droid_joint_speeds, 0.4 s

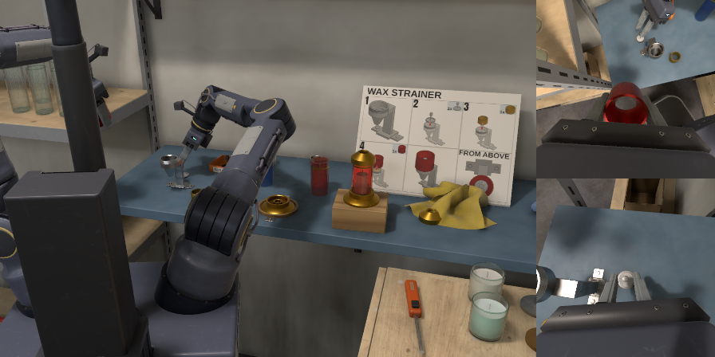R joints 14 67 52 54 141 -69 -59, 648 -45 55, 6 53 -85, 99 -12 0, 27. L joints -94 10 -72 100 -15 60 165, 438 122 265, 41 -9 -91, -59 -78 -19, 58. Torso joints 515. Base. Camera -870 -295 681, 91 -1 -42, -2 -100 -3

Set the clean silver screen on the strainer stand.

[0.02, 0.05, -0.02, 0.04, -0.03, 0.08, 0.00, 0.75, 0.00, 0.00, 0.00, 0.00, 0.00, 0.00, 0.00, 0.56, 0.000, 0.000, 0.000, 0.000]
